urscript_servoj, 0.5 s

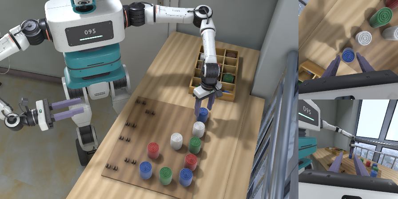R joints 66 69 -90 103 -1 58 -114, 398 -114 1040, -3 100 0, 100 3 0, 44. L joints 94 71 -111 91 -89 73 32, 445 453 859, 0 0 -100, 23 -97 0, 67. Torso joints 378. Base. Camera 1249 -84 1935, -65 21 -73, 31 95 0
servoj([1.1472, 1.1995, -1.5721, 1.7899, -0.0177, 1.0110, -1.9863]) # right
rq_move(167) # right
servoj([1.6425, 1.2426, -1.9298, 1.5858, -1.5507, 1.2817, 0.5632]) # left
rq_move(122) # left
set_torso([0.378])
set_base([0.000, 0.000, 0.0000])

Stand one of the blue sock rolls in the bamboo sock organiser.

servoj([1.6297, 1.2356, -1.9314, 1.5787, -1.5529, 1.2684, 0.5638]) # left
rq_move(154) # left
set_base([0.000, 0.000, 0.0005])
